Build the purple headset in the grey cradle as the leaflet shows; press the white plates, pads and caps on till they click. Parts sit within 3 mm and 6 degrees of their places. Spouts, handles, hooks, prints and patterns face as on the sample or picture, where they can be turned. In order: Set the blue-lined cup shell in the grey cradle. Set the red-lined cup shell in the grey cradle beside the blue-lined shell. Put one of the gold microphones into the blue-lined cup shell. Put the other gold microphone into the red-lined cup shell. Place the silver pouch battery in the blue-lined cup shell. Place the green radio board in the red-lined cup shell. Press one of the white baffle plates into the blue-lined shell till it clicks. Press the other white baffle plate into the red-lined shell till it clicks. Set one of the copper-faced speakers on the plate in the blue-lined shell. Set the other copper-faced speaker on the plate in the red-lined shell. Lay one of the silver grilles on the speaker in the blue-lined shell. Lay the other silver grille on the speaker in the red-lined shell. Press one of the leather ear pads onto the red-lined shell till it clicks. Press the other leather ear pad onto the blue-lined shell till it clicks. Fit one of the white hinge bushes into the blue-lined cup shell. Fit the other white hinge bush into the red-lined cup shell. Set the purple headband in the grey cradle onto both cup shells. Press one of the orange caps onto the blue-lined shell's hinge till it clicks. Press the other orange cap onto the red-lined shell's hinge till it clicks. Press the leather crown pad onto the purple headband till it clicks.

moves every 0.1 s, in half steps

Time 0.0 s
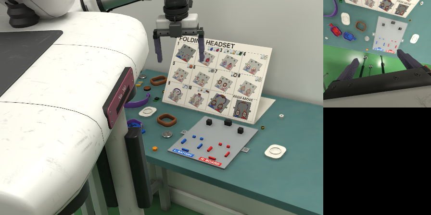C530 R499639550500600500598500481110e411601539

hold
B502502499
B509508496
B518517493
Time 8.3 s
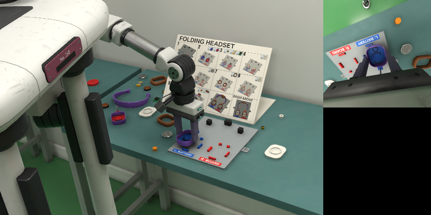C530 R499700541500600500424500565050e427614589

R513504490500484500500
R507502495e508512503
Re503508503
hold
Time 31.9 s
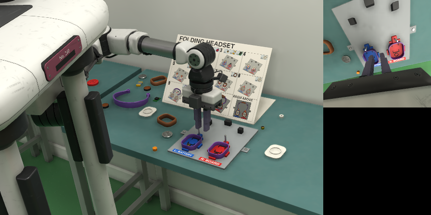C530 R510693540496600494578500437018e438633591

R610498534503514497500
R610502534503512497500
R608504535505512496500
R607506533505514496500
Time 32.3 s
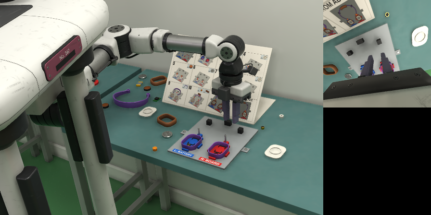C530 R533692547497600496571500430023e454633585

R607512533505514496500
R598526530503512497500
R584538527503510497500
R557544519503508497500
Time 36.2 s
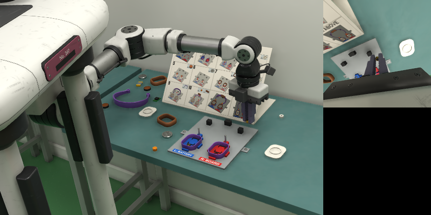C530 R544692543501600501570500429010e461632581

R412500429499484503500e463500521
R412508429499484503500
R416516434498484501500
R426524443498486501500
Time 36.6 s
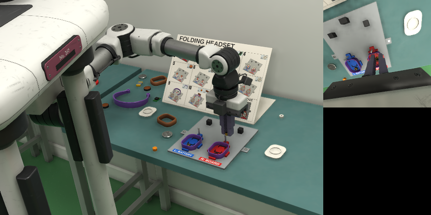C530 R526693529501600500578500437010e454632585

R447530458501490502500
R470532473501494502500
R487524488
R494514496
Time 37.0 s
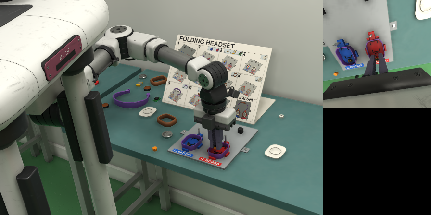C530 R518699523500600501581500441010e453634585

hold
hold
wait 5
R500502500
R500504500
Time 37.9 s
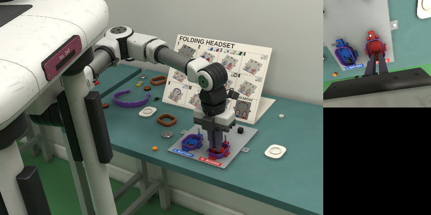C530 R518700523500600501581500441010e453634585

R500508500
R501510502
R500512500
R500512500
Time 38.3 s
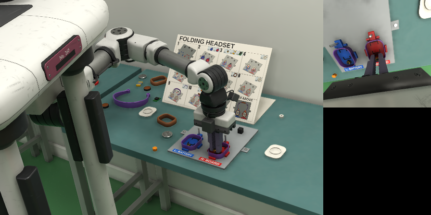C530 R518702523500600501581500441010e453635585

R500512500
R500512500
R500510500
R500504500
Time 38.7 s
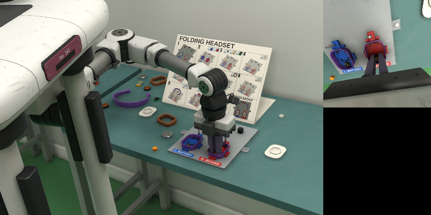C530 R518704523500600500581500441009e453636585

hold
hold
R500500500500500500504
hold
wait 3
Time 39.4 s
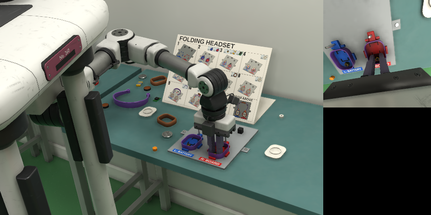C530 R518704523500600500581500441013e453636585

hold
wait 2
R500484500
R497466503
R488452520500498500500
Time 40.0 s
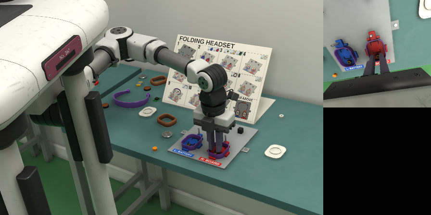C530 R518699524500600500581500441014e453635585

R475448540500496500516
R457460566500496500500
R445476584498496501500
R438490593498494501500
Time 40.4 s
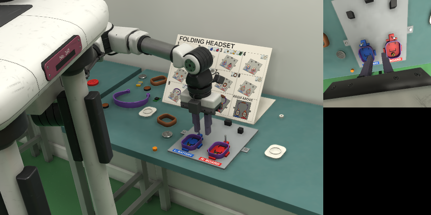C530 R509692538500600500583500444030e438630590

R438496593500492500500
R438500593500494500500
R438500595500494500500e393508506
R438500595500494500500e397512500
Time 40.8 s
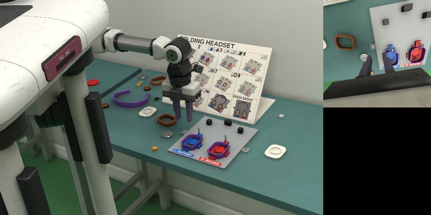C530 R496692558501600499585499448030e415631593

R438500595501494502500
R441500596501494502500
R444502597500494500500
R447500600500494500500
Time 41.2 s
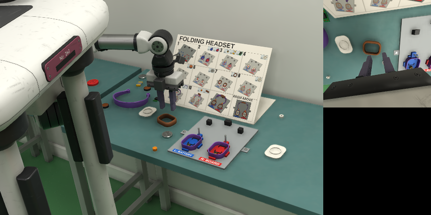C530 R484692578500600499588499452030e396633591

R450500601500492500500
R454500602502492499500
R457500605503494501500
R462500605501494502500
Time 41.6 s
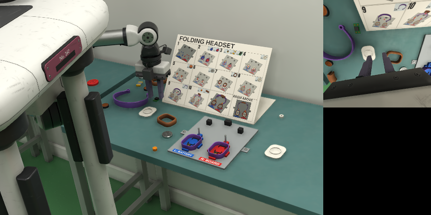C530 R474692599500600500590500456030e385633588

R464500606500494500500
R467502607500494500500
R465502608502494499500
R467502607503494501500
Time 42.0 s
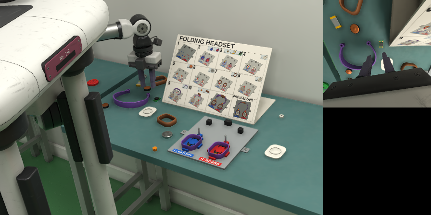C530 R467692622501600499592499460030e383634588

R467500607500492500500
R469504607500494500500
R468510605500494500500
R472522599503494501500
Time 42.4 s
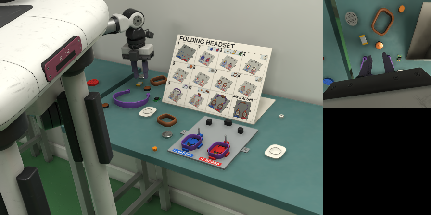C530 R460693644500600499593499464030e387635589

R476534587502494499500
R483542560502496499500
R490542536
R500530515
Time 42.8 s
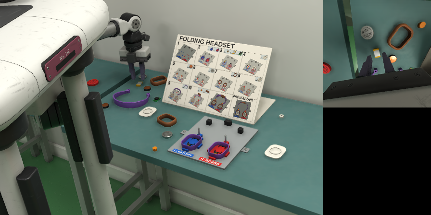C530 R457701655501600499594499466030e393639591

R501518504
hold
R500502500
hold
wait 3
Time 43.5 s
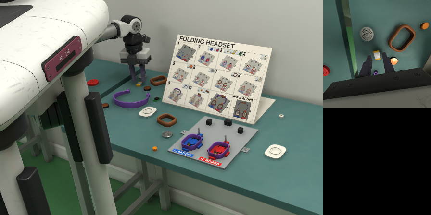C530 R457703656501600500594499467030e393641591

hold
R500508500501498502500
R500516500
R500520500
R500516500
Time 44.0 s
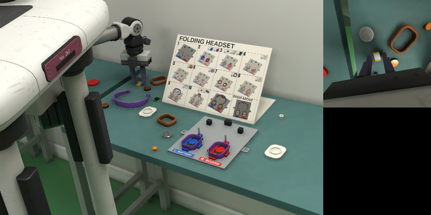C530 R457705656500600500595500467030e393642591

R499510498
hold
hold
R500500500500500500484
hold
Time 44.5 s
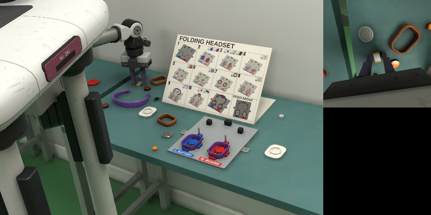C530 R457707655500600500595500467030e393642591

hold
hold
hold
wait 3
R500482500
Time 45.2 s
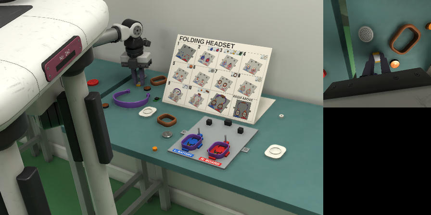C530 R457707655500600500595500467017e393642591

R501464497
R508438486
R514426469500504500500
R524430441500506500500
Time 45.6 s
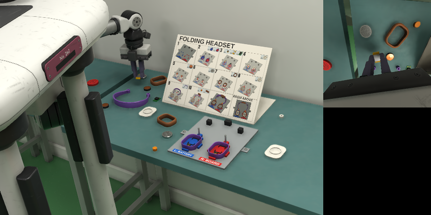C530 R458695652500600500594500467017e392636591

R534448418498508501500
R539470403498508501500e475490491
R543486395498508501500
R543498391497508499500
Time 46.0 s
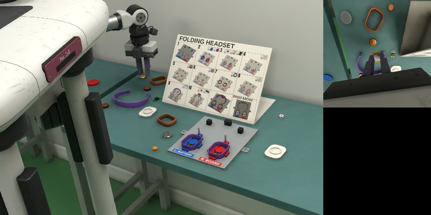C530 R466688634499600500592501461017e387633589

R546500392497508499500
R546502392500508500500
R546500392500508500500
R544500393500508500500
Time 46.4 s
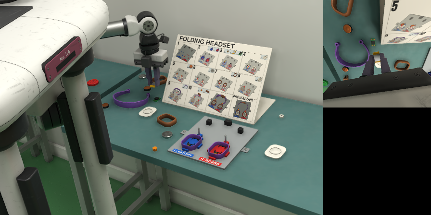C530 R475688611499600501590501456017e387632589

R544500393497508499500
R544500393497508499500
R544500393498508501500
R545500394500508500500
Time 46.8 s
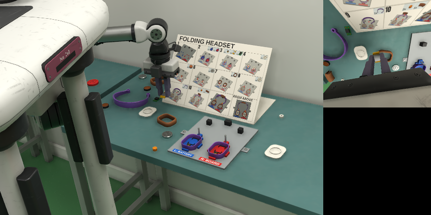C530 R484688589500600500587500451017e393630591

R545500394500508500500
R544500393500508500500
R544500393498508501500
R544504393497508499500
